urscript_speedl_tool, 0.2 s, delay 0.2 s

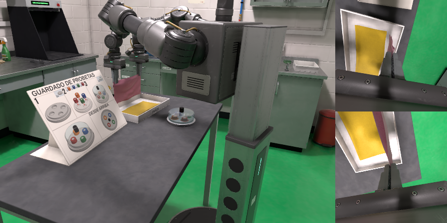R -163 348 1540, 0 100 0, -89 0 46, 2. L -269 347 1340, 0 100 0, -89 0 46, 2. Base. Camera 532, 1 36 93, 100 -3 0

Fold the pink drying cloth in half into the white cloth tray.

speedl(in_tool([0.000, 0.000, 0.000, 0.00, 0.00, 0.00]), a=5) # right
rq_move(251) # right
speedl(in_tool([0.000, 0.000, 0.000, 0.00, 0.00, 0.00]), a=5) # left
rq_move(251) # left
set_base([0.000, 0.000, 0.00])
